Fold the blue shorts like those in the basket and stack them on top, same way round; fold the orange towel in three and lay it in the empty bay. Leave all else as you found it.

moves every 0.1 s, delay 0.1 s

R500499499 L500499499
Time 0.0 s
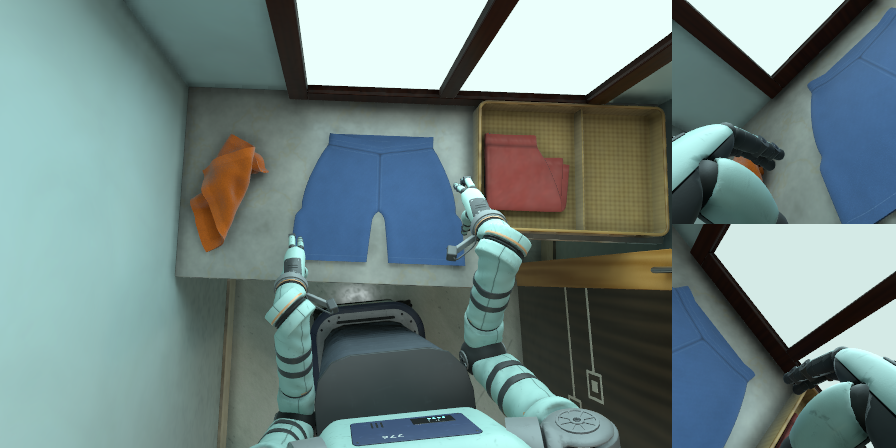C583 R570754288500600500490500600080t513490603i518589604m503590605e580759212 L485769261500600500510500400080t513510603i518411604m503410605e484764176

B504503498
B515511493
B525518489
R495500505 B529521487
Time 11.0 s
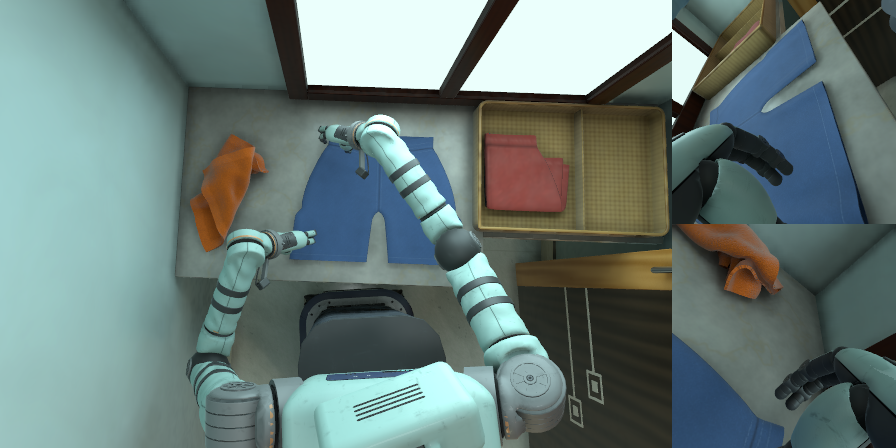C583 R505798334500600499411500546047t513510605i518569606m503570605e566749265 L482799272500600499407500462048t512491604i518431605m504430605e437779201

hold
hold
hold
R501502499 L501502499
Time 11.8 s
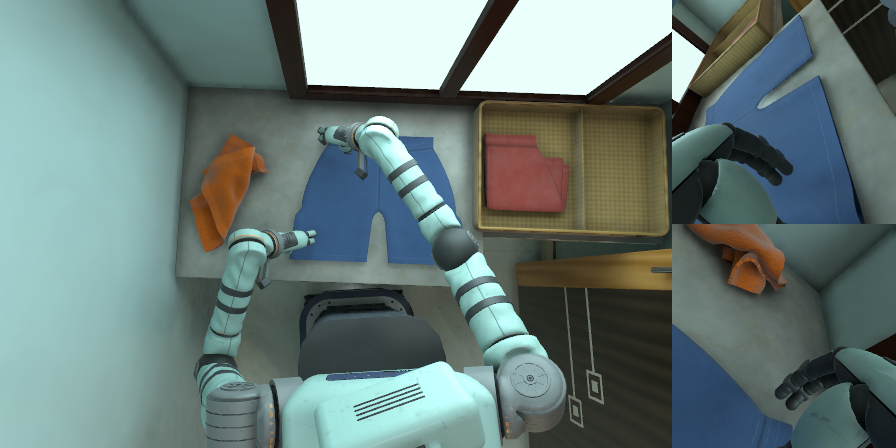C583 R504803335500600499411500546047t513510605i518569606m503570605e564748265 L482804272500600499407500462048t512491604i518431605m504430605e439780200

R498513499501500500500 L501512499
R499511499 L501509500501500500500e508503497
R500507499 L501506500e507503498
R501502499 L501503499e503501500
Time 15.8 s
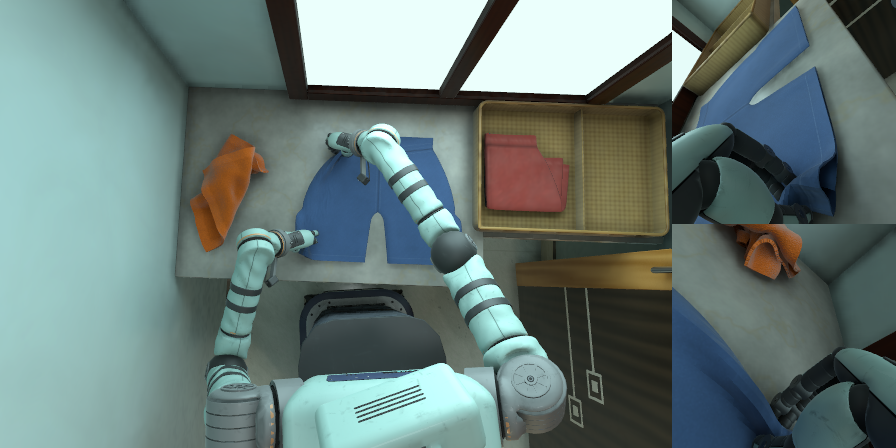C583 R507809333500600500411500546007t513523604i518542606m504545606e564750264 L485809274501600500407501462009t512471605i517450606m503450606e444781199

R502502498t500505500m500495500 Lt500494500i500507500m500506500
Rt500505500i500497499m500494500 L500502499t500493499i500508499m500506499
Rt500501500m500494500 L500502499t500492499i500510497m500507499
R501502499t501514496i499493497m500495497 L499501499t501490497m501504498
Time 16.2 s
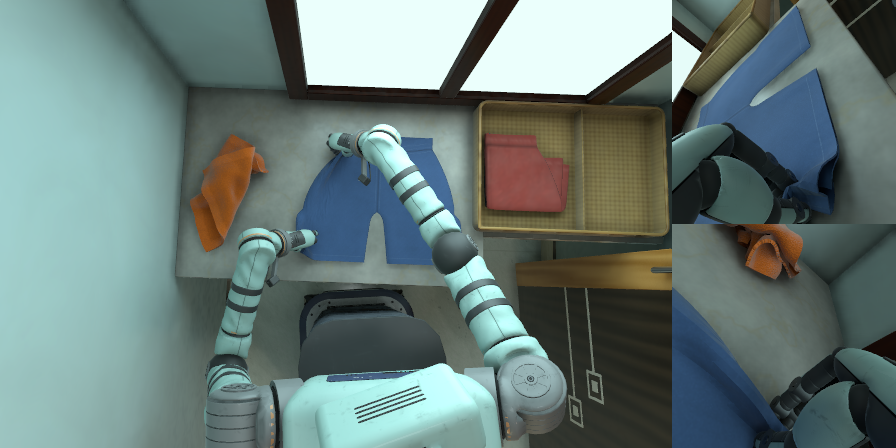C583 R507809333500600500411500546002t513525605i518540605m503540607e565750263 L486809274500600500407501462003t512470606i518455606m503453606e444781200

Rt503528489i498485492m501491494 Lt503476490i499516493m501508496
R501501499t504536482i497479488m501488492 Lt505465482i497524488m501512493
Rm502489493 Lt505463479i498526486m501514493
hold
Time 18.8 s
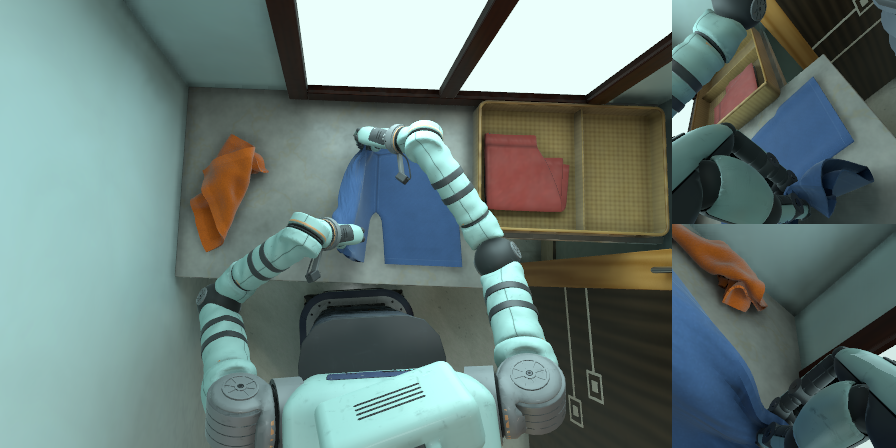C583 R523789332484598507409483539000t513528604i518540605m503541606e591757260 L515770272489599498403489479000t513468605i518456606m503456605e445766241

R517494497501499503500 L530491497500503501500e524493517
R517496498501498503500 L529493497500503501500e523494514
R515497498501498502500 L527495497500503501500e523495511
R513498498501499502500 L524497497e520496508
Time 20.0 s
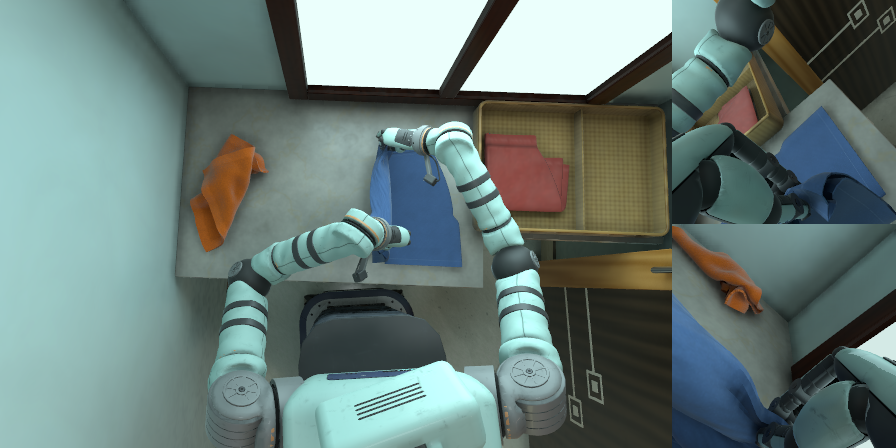C583 R533787331479597509410477536000t513528604i518540605m503541606e598759257 L533768271487599498402487486000t513468605i518456606m503456605e459761250

L498498498
R499498499
R499498499
hold
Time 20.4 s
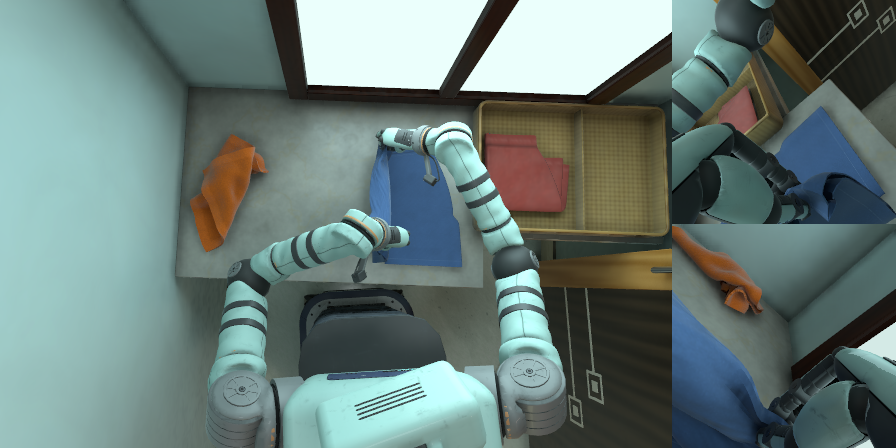C583 R533787331479597509410477536000t513528604i518540605m503541606e598759257 L532768271487599498402487486000t513468605i518456606m503456605e459761250

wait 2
R503497500501499501500 L508498499499501500500e502493507
R508497500501498502500 L516498498499502501500e505487513
R512499499501498503500 L521500497500502501500e509486514
R514501498501499503500 L525503497500502501500e512487512
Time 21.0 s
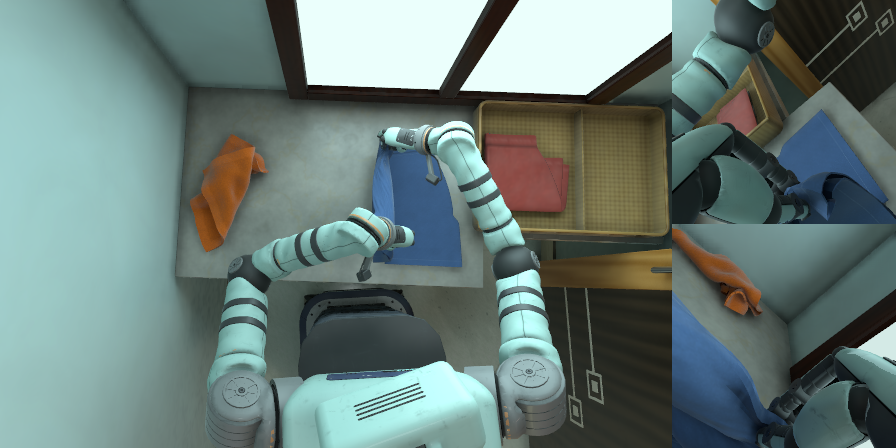C583 R535787331477597509409475534000t513528604i518540605m503540606e600759256 L537767271486599498402485487000t513468605i518456606m503456605e461757254

R516502497501499502500 L527507497500503501500e514486512
R516503498501499502500 L527509497500503501500e514484513
R515505498501498503500 L526511497500503501500e514484512
R514505498501498503500 L525512497500503501500e515485510
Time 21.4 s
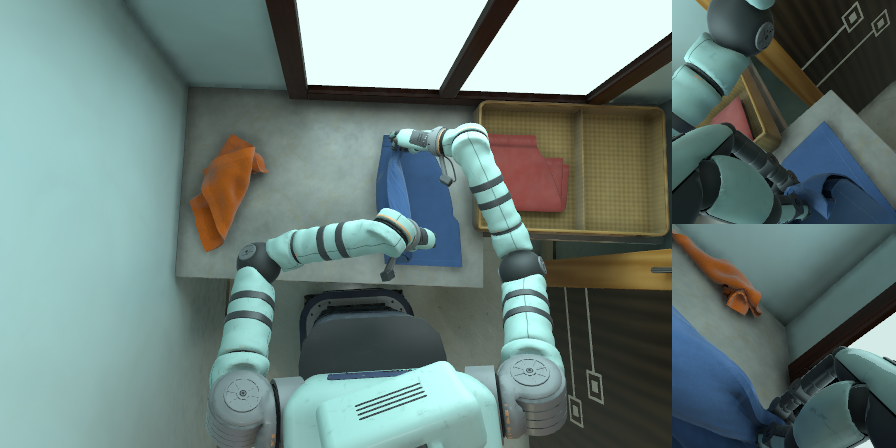C583 R543789330472595510410470532000t513528604i518540605m503540606e603761254 L550772270483598498402483492000t513468605i518456606m503456605e467750260

R513506498501499502500 L524514497500503501500e518493504
R512508498501499502500 L522516497500503501500e520502497
R511508498501499503500 L521518497500503501500
R510509498501499502500 L519520497500503500500
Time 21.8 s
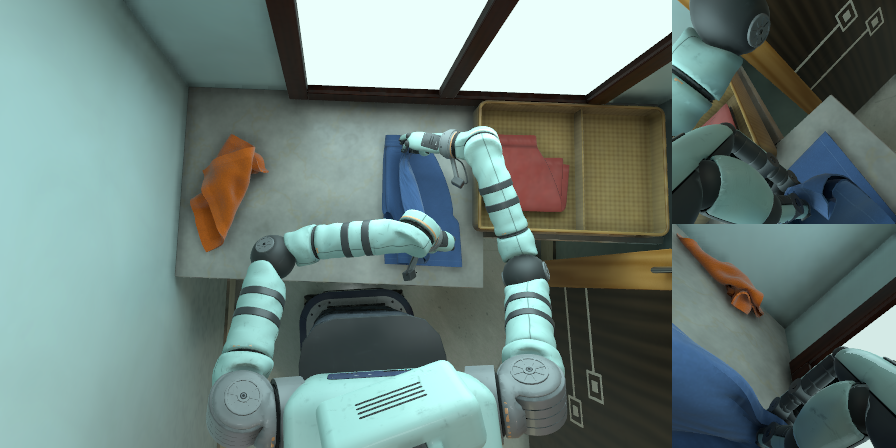C583 R549793330468594511411466530000t513528604i518540605m503540606e605762251 L560780269480598499402480496000t513468605i518456606m503456605e476748260

R509510498501498502500 L517521497500503500500
R508510498501498503500 L515522497500503501500e515501495
R507510498501499502500 L512522497501503501500e512496499
R505510499501499502500 L510522498501503501500e510494501
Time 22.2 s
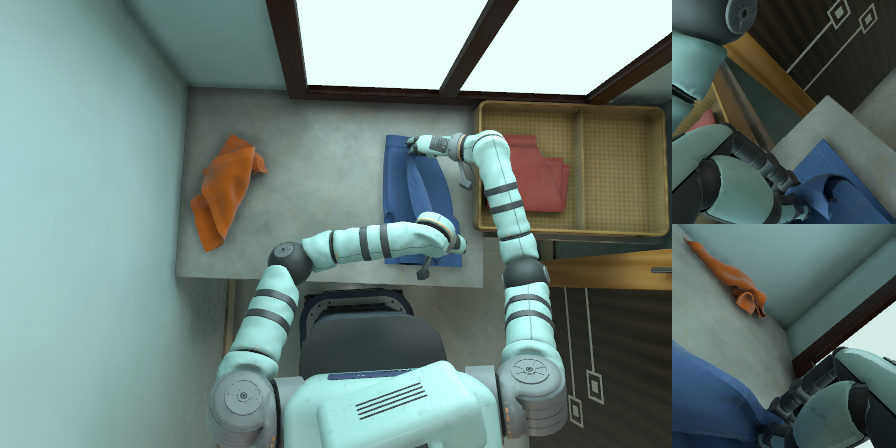C583 R553798330464593511411462527000t513528604i518540605m503540606e605763250 L567790269478598500402478501000t513468605i518456606m503456605e483749258

R504509499501499502500 L508521498500503501500e509494502
R503509498501499502500 L505520499500502501500e508494502
R502508499 L503518499500502500500e506494501
R501507499501499501500 L502515498500502500500e506495501
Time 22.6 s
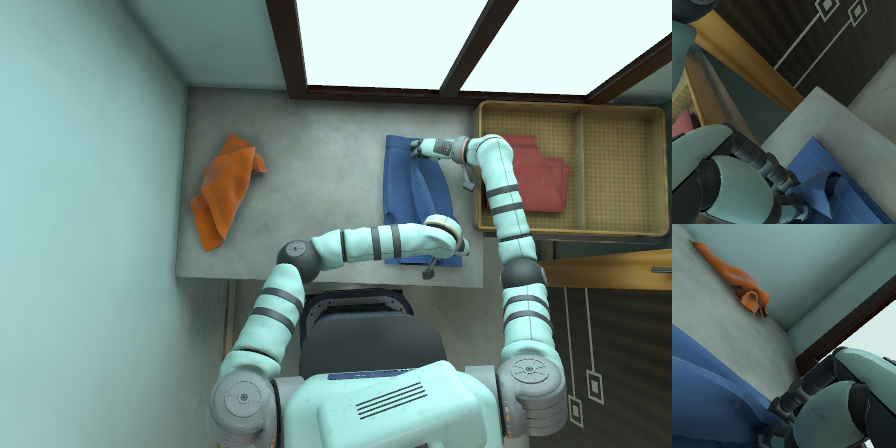C583 R554803330461591511412459526000t513528604i518540605m503540606e604764250 L570800269476597501403476504000t513468605i518456606m503456605e486746259

L501508498e504497501
R499500499500500500500
L499499499
hold
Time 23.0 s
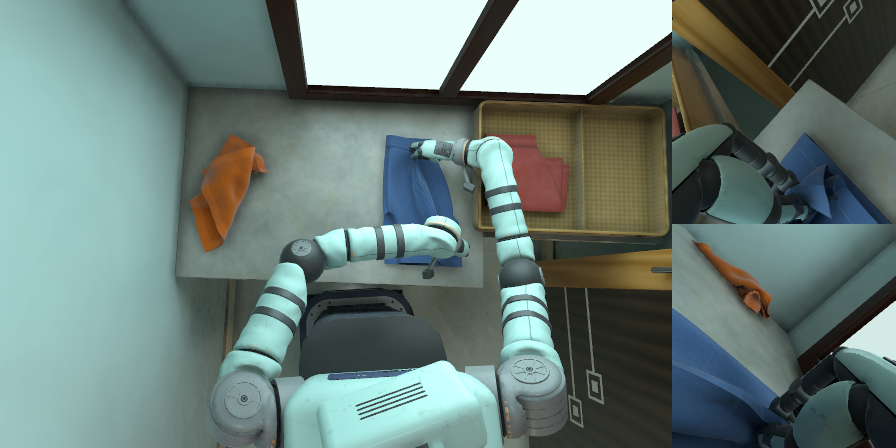C583 R554804330460591511412459525000t513528604i518540605m503540606e603764250 L571802269476597501403476505000t513468605i518456606m503456605e487745259

hold
hold
R498497499 L498496499
R497496499 L496494499e497493505
R495495499 L493493499e494490508
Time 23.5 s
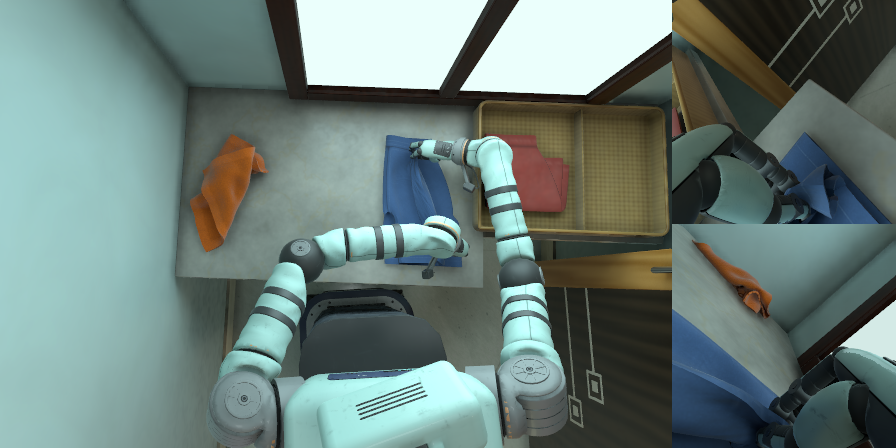C583 R554804330460591511412459525000t513528604i518540605m503540606e603764250 L570802269476597501403476505000t513468605i518456606m503456605e486744260

R493494500 L490494499e491491508
R492496500 L489496498
R493498499 L489499499
R493501499 L490503499
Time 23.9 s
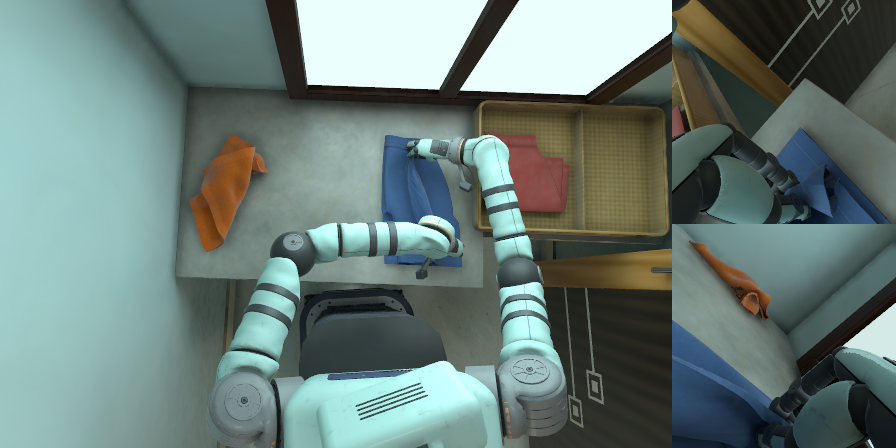C583 R551803330460591511412459525000t513528604i518540605m503540606e602764251 L565801269477597501403477505000t513468605i518456606m503456605e482742263

R494502499 L491505499
R495502499 L493505499
R497502499 L496503498
L498501498
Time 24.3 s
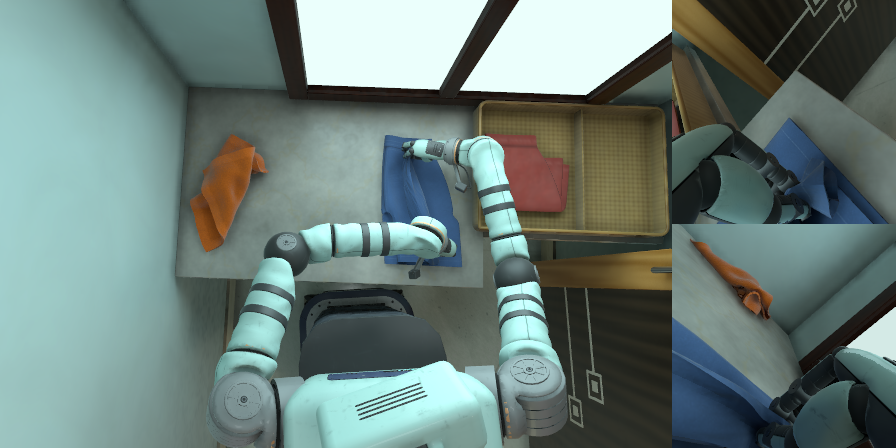C583 R549805330460591511412459525000t513528604i518540605m503540606e600764251 L563803268476597501403476505000t513468605i518456606m503456605e480744262

hold
hold
hold
R498496499 L497493499
R496492500 L494486500
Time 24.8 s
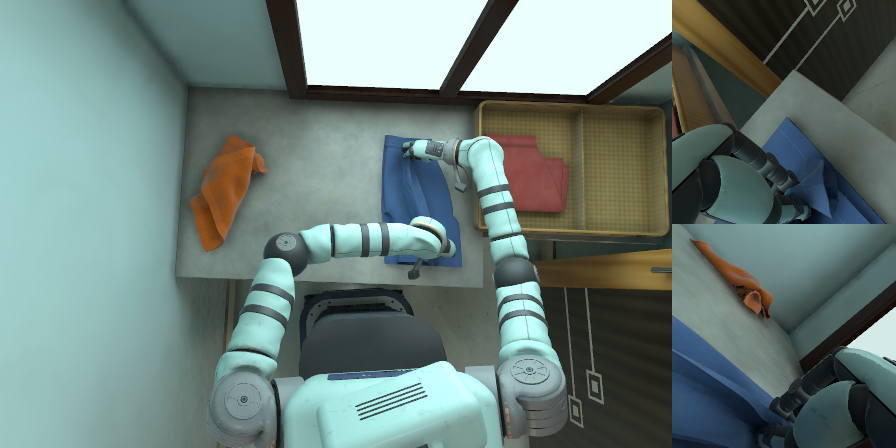C583 R549805330460591511412459525000t513528604i518540605m503540606e600764251 L563803268476597501403476505000t513468605i518456606m503456605e479743263

R494489500500501499500 L490480500500499499500
R492486500499501498500 L487476500500498499500
R491486499499501498500 L485475501500498499500
R491487499500501498500 L484475501
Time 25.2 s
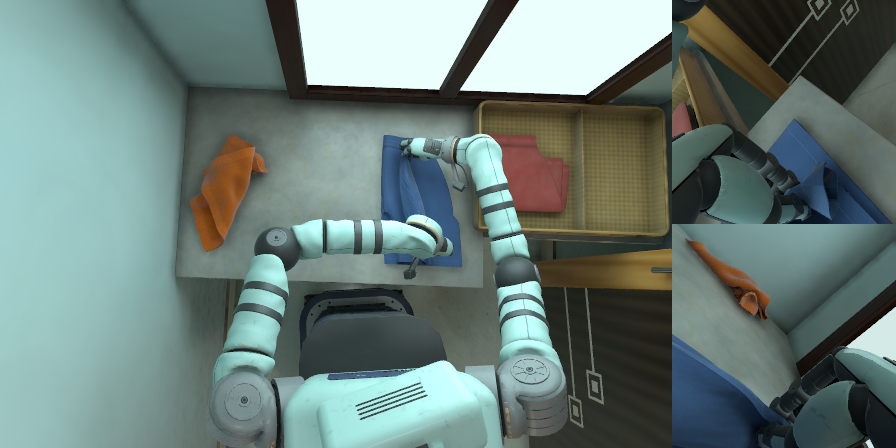C583 R546800330462592511412461527000t513528604i518540605m503540606e601764251 L558793269478598501403478503000t513468605i518456606m503456605e472739266

R490488499500501498500 L483475500500498499500
R489488500499501498500 L482476500500497499500
R489488500499501498500 L481477501500497499500
R488489500500501497500 L480478501500497498500
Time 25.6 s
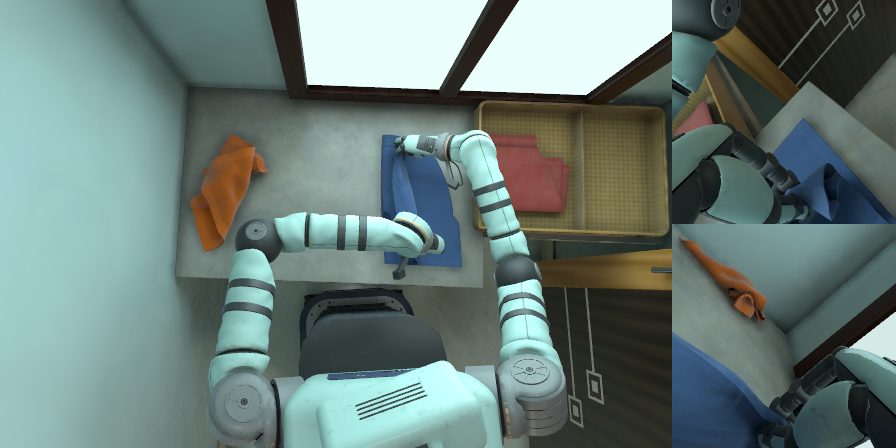C583 R542795331466593511411464528000t513528604i518540605m503540606e601763252 L550783270480598500402480499000t513468605i518456606m503456605e464734269

R487490500499501497500 L479480500500497498500
R486491499499502497500m502486491 L477483500500497499500
R485493499499502497500 L475485501500497499500
R485493500499502497500 L474488501500497499500
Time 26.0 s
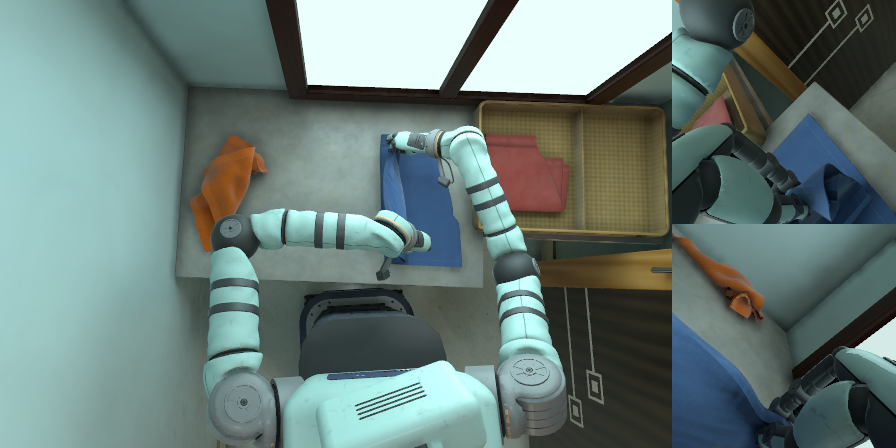C583 R537792331470595510410469531000t513528605i518540605m503540606e599762254 L541776270483598500402483495000t513468605i518456606m503456605e452729269

R484494500499501497500 L472490501500496498500
R484495500499501497500 L473492501499496498500
R487496500 L478495501
R491497499500501498500 L484497500500499500500
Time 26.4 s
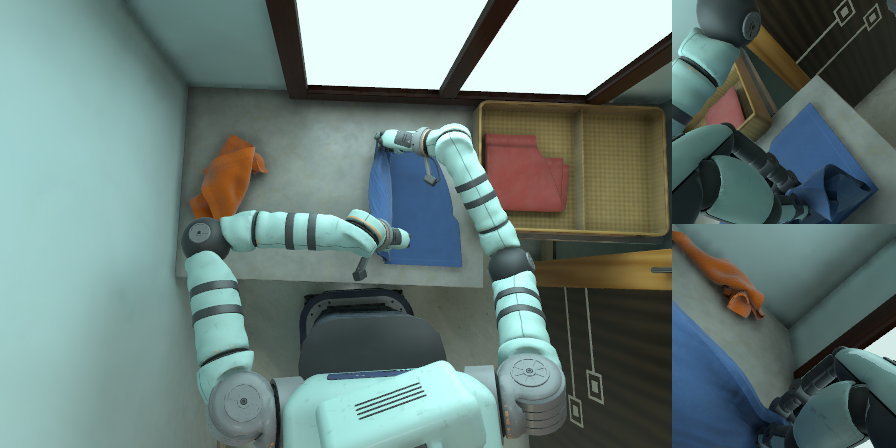C583 R530791331474596509410473533000t513528605i518540605m503540606e596760257 L529773271485599498402485490000t513468605i518456606m503456605e440728266

R495497499 L492498499
hold
hold
hold
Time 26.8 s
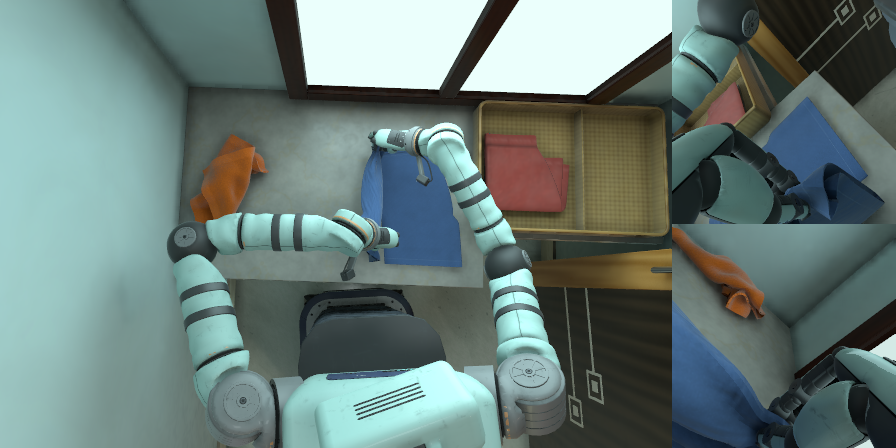C583 R529791331476597509410474534000t513528605i518539605m503540606e595760257 L527773271485599499402485489000t513468605i518456606m503456605e438727266

hold
hold
R503499499 L505498499
R507499499500500501500 L512499498
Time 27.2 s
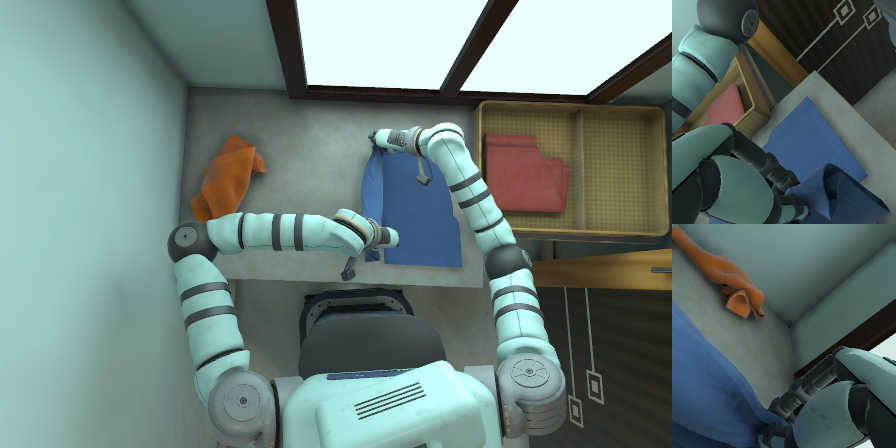C583 R529791331476597509410474534000t513528605i518539605m503540606e595760257 L528773271485599499402485489000t513468605i518456606m503456605e439727266

R511498498500499502500t505536481 L519500497500501500500
R514499498501499502500 L524500497500502501500e524505506
R515500498501499502500 L525502497500502501500
R515500497501499502500 L525503496500502501500
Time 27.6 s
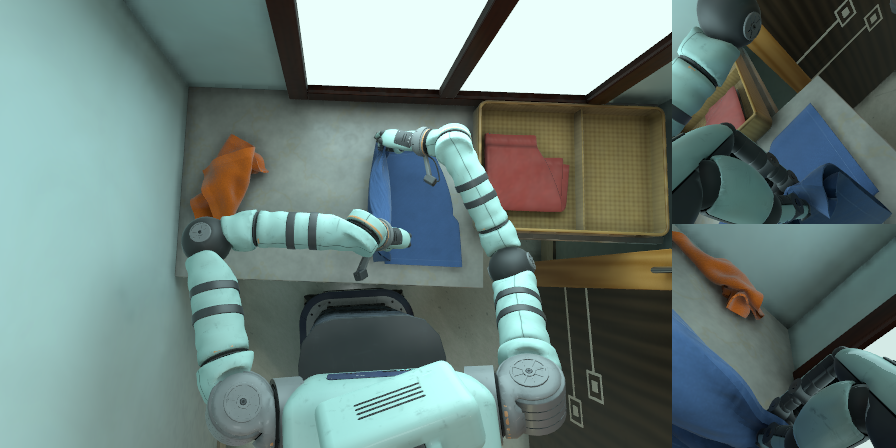C583 R535791331473596510410471532000t513528605i518539605m503540606e598761255 L538774270484599499402484492000t513468605i518456606m503456605e449729269

R513501497501499502500 L524506496500502501500
R512503498501499502500 L522509497500502501500
R512504498501499502500 L520512497500503501500
R512505498501499502500 L520514497500503501500
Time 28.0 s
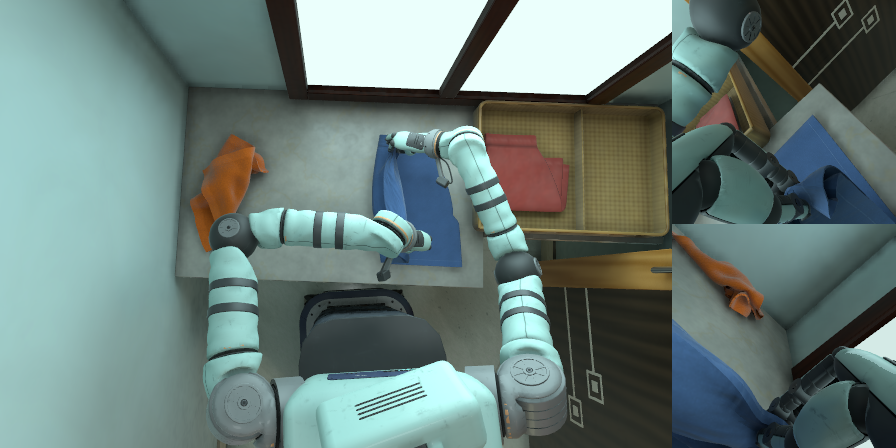C583 R541793330469595511410468530000t513528605i518539605m503540606e601762253 L548778269481598499402481495000t513468605i518456606m503456605e460731270

R511506499501499503500 L519515498501503501500
R510506499501499503500 L517516498501503501500
R508506498500499502500 L515517497500502501500
R507507498500499502500 L514519497500502501500
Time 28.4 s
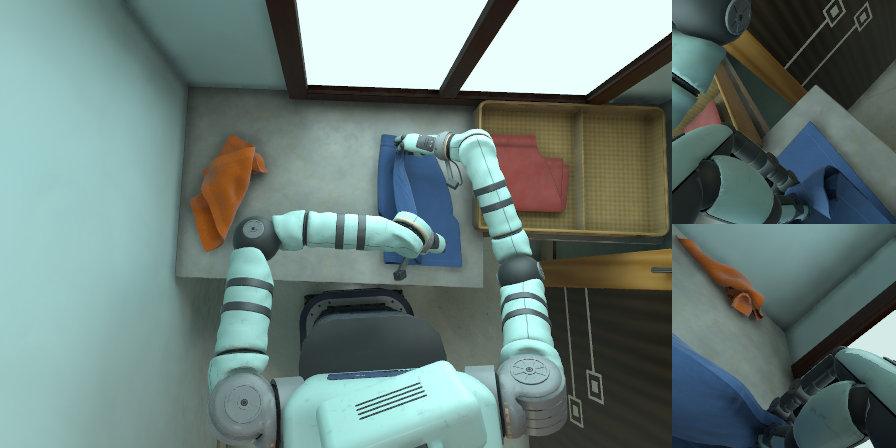C583 R545796330465593511411464529000t513528605i518539605m503540606e603763252 L555785269479598500402479499000t513468605i518456606m503456605e469735268

R506509499501499502500 L512520498501503501500
R505510499501499502500 L510521498
R505511499501499502500 L509522498500502500500
R504511499501499501500 L507522498500502501500
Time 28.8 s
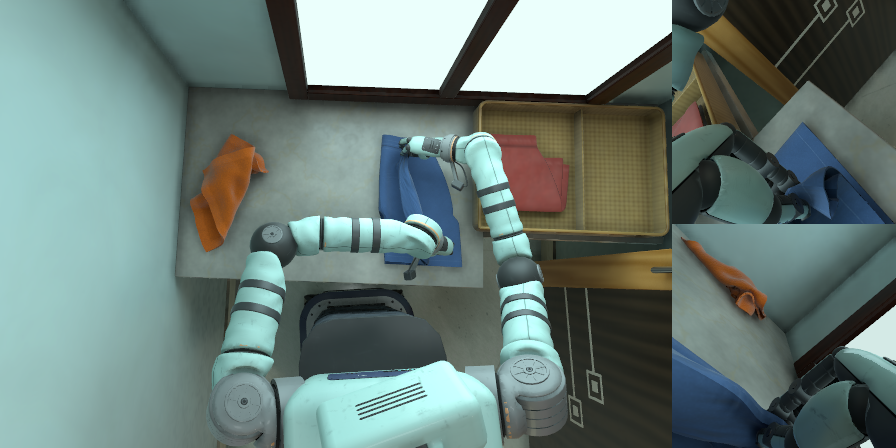C583 R548800330462592511412461527000t513528605i518539605m503540606e602764251 L560795269478597500403478502000t513468605i518456606m503456605e476740265

R502508499501499501500 L505517498500502501500
R501505499 L503511499
R500502498 L501505499
hold
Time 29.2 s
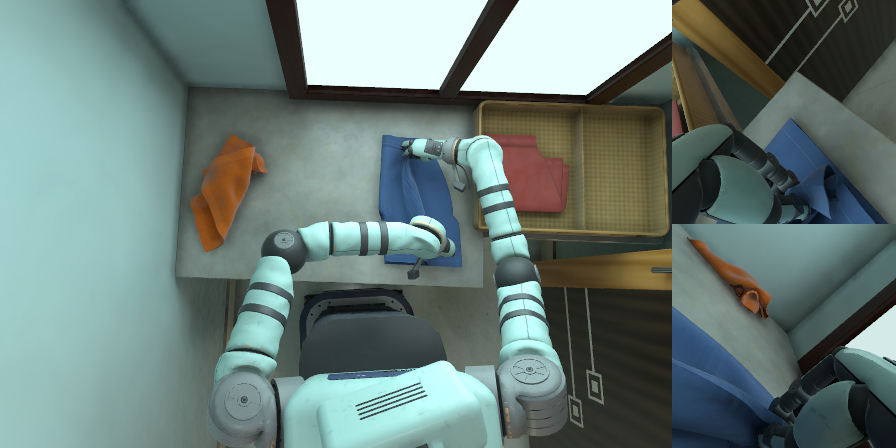C583 R549804330461591512413459526000t513528605i518539605m503540606e601764251 L563802268476597501403476505000t513468605i518456606m503456605e479743263

hold
hold
Rt504531485i497482490m502490494 Lt504468483i497521489m501507495
Rt501511496i500502500m500508500 Lt501490496i499501499m500492500
Rt500484500i501527502m500526501 Lt499519500i500475501m500479501
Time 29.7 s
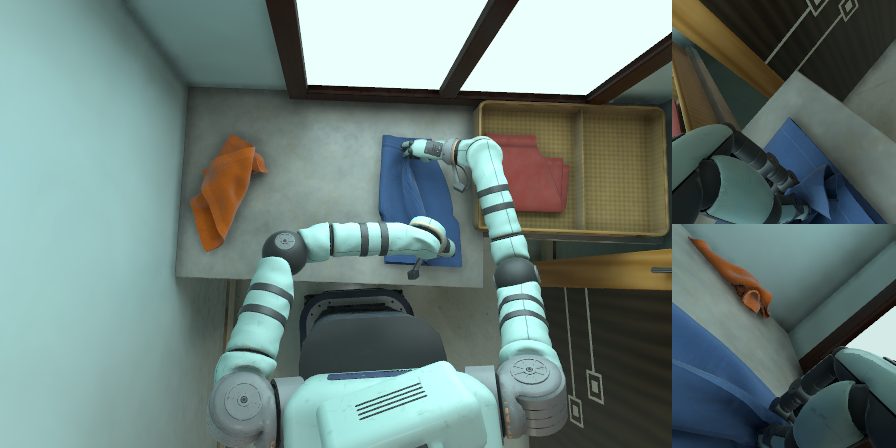C583 R549805330461591512412459526000t513528604i518540605m502540606e601764251 L563802268477597501403477504000t513468605i518456606m504455605e479743263

Rt500474500i501534501m499532500 Lt499530500i499472500m499476501
Rt500471500i499528499m502523498 Lt500532499i499475498m500476499
Rt500484500i499515498m502514498 Lt500517499i500486498m500486499
Rt500495500 Lt500506499i500494499m500494499
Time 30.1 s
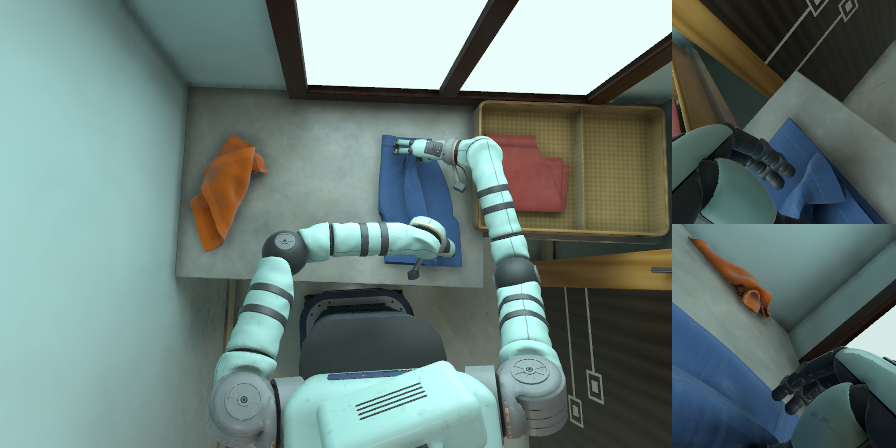C583 R549805330461591512412459526054t513505605i518572606m503571606e601764251 L563802268477597501403477505054t513495605i517428606m504428605e479743263

Rm500503500 L499499499
R500499499t500501500 L500499499
R501499499 L501499499t500499500
R502498499 L502498499
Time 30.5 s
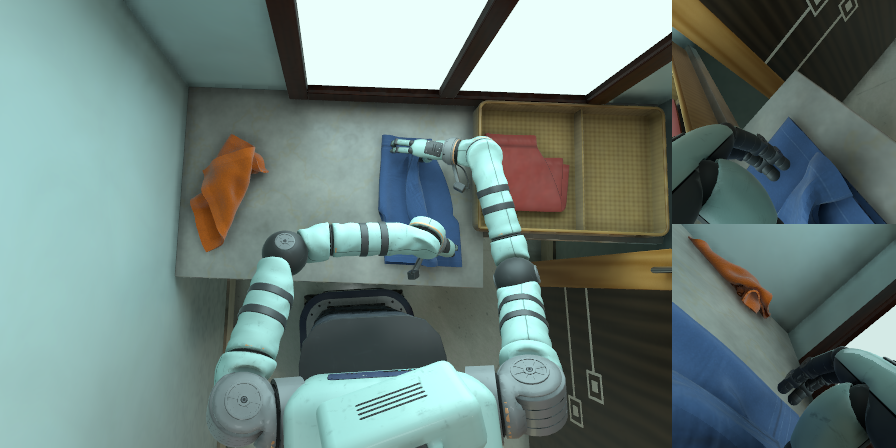C583 R549805330461591512412459526060t513503605i518576605m503576605e601764251 L563802268477597501403477505060t513497605i517424605m504425605e479743263

R503498499 L503498499
R504498499 L504498499
R504498499 L505498499
R504498498 L505498499
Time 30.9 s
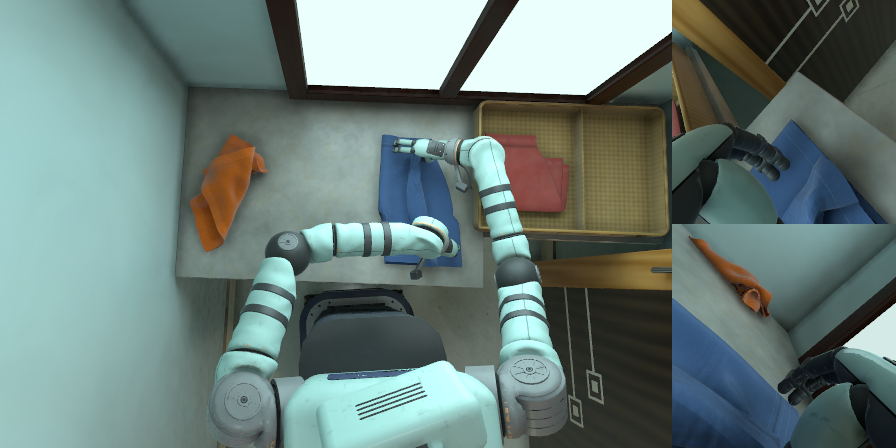C583 R551805330461591512412459526060t513503605i518576605m503576605e602764251 L565802268477597501403477505060t513497605i517424605m504425605e481743262

R505498498 L506499499
R505498499 L506498498
R506497499 L507497498
R507496499 L509497499e510493500
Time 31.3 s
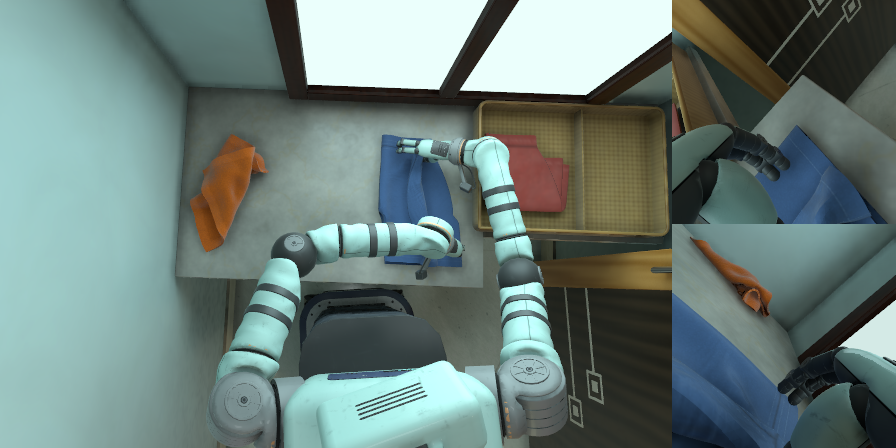C583 R553805330461591512413459526060t513503605i518576605m503576605e603764250 L568802268476597501403476505060t513497605i517424605m504425605e485742262

R509496499 L510497499e512490501
R509496499 L511496498e512491501
R509495498 L511495499e512491500
R510493498 L511493499e513489500
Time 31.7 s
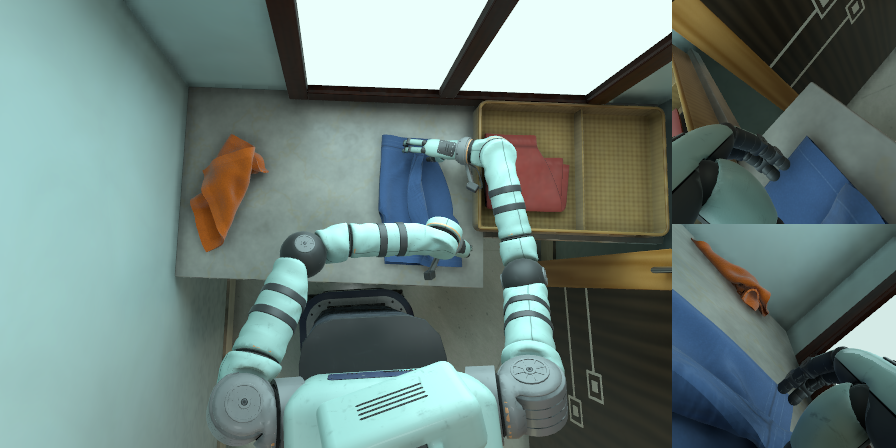C583 R557804330461591512413459526060t513503605i518576605m503576605e605764250 L573801268476597501403476505060t513497605i517424605m504425605e490738262

R510491498 L511491498e514486501
R509490498 L511490498e514483502
R508488499 L510488499e513482502
R507487499 L509487499e511483501
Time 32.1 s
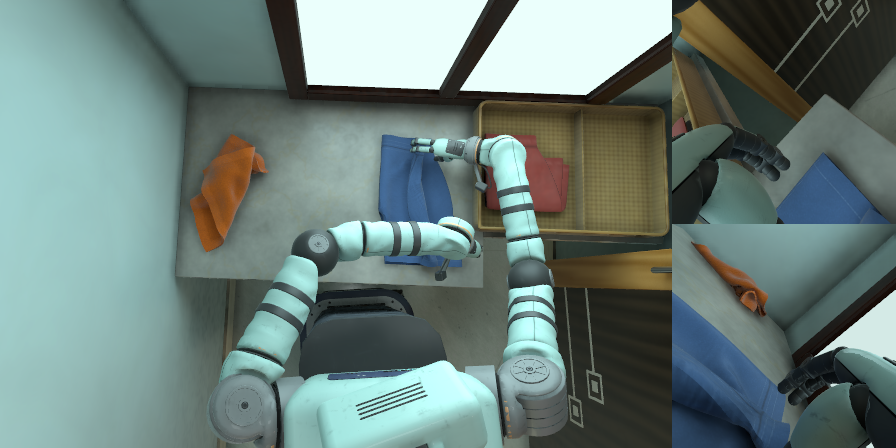C583 R562800330461591512412459526060t513503605i518576605m503576605e609763249 L578798268476597501403476504060t513497605i517424605m504425605e496731263

R506487499 L507487498e509486501
R504489499 L504489499e505491500
Le502497500
hold
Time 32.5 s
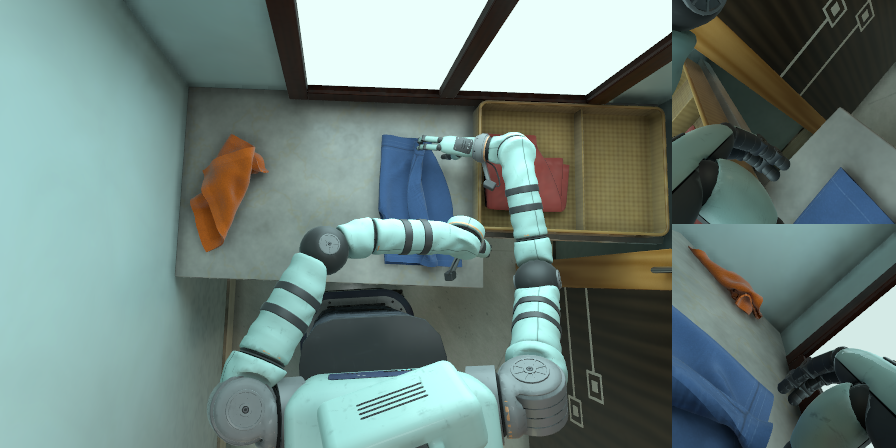C583 R564796330461591512412459526060t513503605i518576605m503576605e611762249 L581794268477597501403477504060t513497605i517424605m504425605e499726263

hold
hold
hold
hold
L499498497500500499500
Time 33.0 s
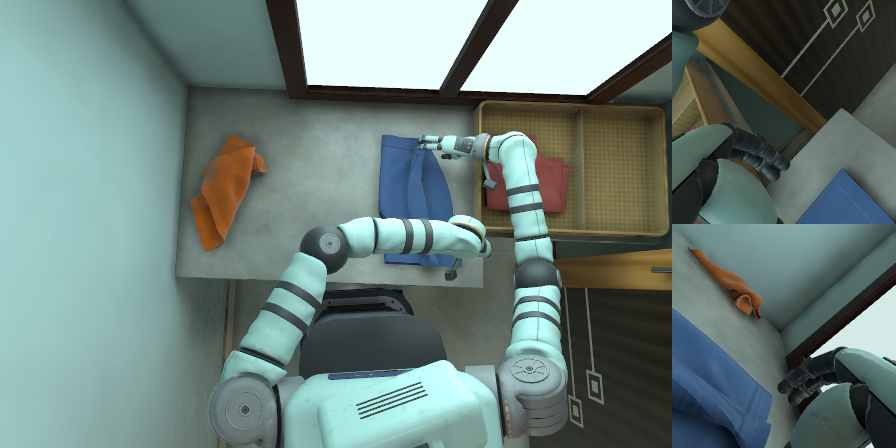C583 R564796330461591512412459526060t513503605i518576605m503576605e611762249 L581794268477597501403477505060t513497605i517424605m504425605e498726263

L497497494498498498500e493511499
L495495492495494496500e485523498
L492492493493491493500e477532497
L488489499493486491500e470540493
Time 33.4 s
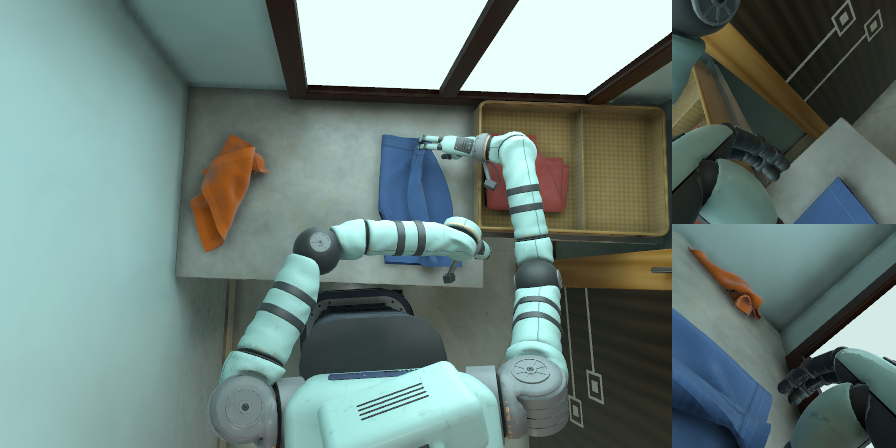C583 R564796330461591512413459526060t513503605i518576605m503576605e611762249 L579792265485598491401485496060t513497605i517424605m504425605e492735263

L480486511495479490500e464547487
L468485525496472489500e458552479
L452489539498466490500e455553470
L433495548500459493500e455551461
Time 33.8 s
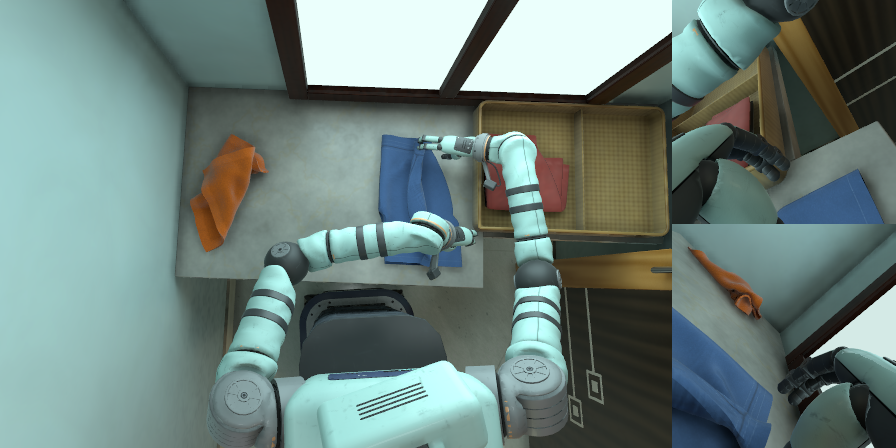C583 R564796330461591512413459526060t513503605i518576605m503576605e611762249 L567787275504599484408497460060t513497605i517424605m504425605e474756254

L416502549501455497500e457545455
L404508543502455500500e461537452
L402511532502458503500e466529453
L410510519502463505500e474520460
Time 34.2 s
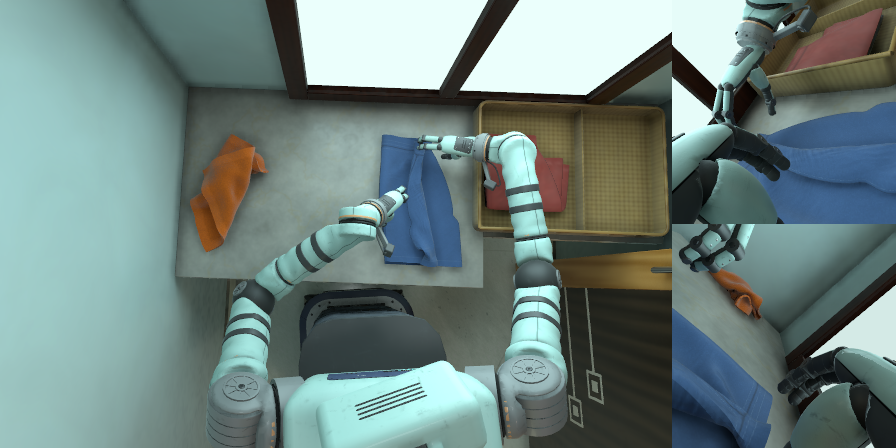C583 R564796330461591512412459526060t513503605i518576605m503576605e611762249 L528790294515599492452500412060t513497605i517424605m504425605e456773234

L429507509502472506500e481513469
L455504503502483505500e489507481
L480502501501492503500
hold
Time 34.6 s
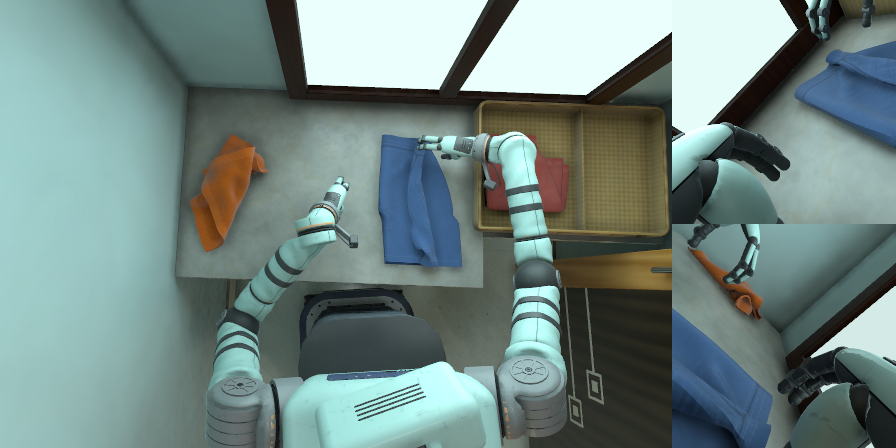C583 R564796330461591512412459526060t513503605i518576605m503576605e611762249 L506792297511599498480500402060t513497605i517424605m504425605e450777224

hold
hold
L500498498
hold
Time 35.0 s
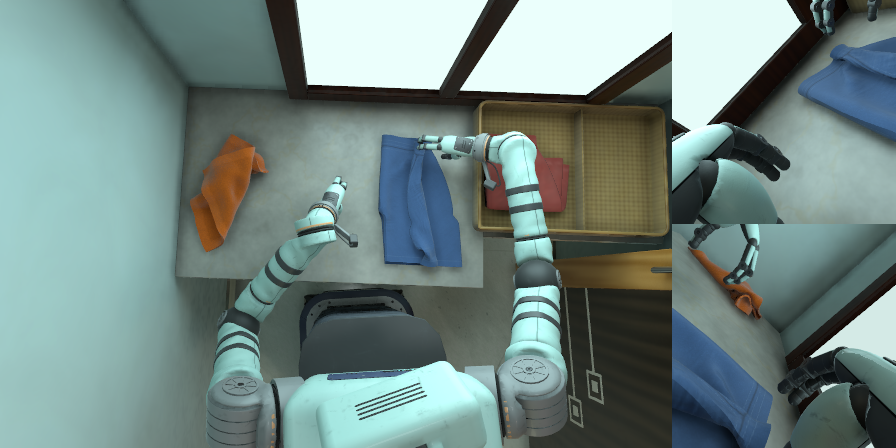C583 R564796330461591512412459526060t513503605i518576605m503576605e611762249 L506792297510599498480500402060t513497605i517424605m504425605e451777224

R500497498500501500500t500495500i500505500m500505500
R500495496499503498500t500493500i500507500m500507500
R499492494498507496500
R499489490497511495500
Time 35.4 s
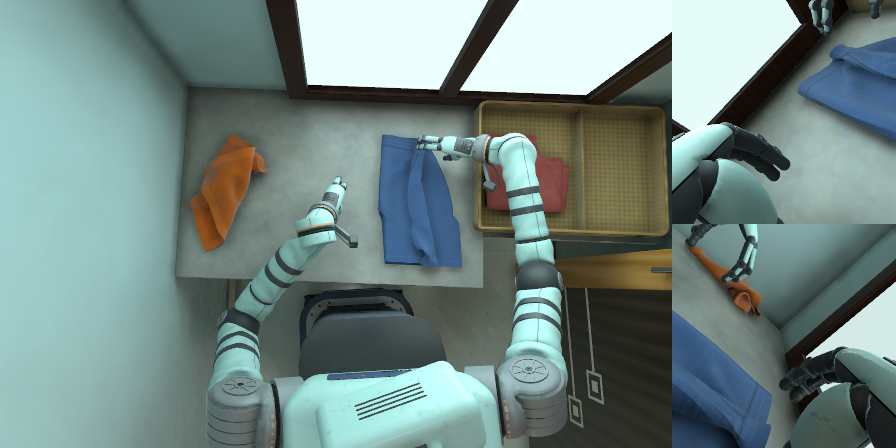C583 R564794328466593512413463534073t513496605i518582605m503582605e613763247 L506792297510599498480500402060t513497605i517424605m504425605e451777224

R498489487497513494500
R497490485497513494500
R496492484497513494500
R496495485496514495500
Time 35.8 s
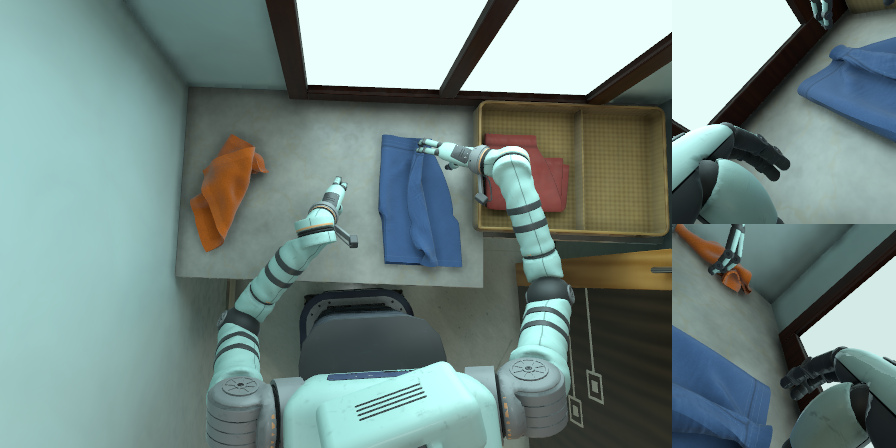C583 R564791323476596514418472550074t513496605i518583605m503582605e619764239 L506792297510599498480500402060t513497605i517424605m504425605e451777224

R494498486496514497500e501507487
R492499485496514497500e497509488
R490499483495514497500e495509490
R487499483494514498500
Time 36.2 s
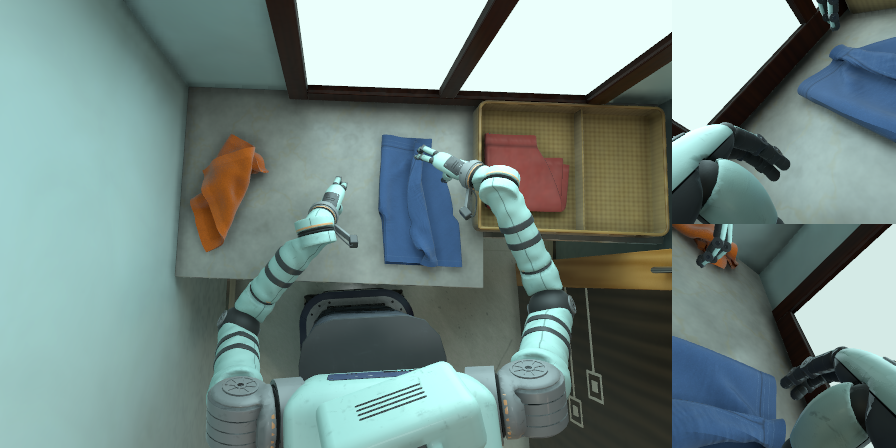C583 R560791315485598511432481570074t513496605i518583605m503582605e619768234 L506792297510599498480500402060t513497605i517424605m504425605e451777224

R485500483495515498500
R485500483495515498500
R485500483495514498500
R485501483495514498500
